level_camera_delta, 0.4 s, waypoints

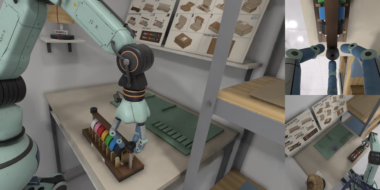R -7 332 430, 1 100 -1, 99 -1 13, 38, tips 0 -27 147, 23 14 147, -24 13 147. Base. Camera 450, 3 37 93, 100 -8 0

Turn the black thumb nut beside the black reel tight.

R500500499499389501499i500500500m500500500
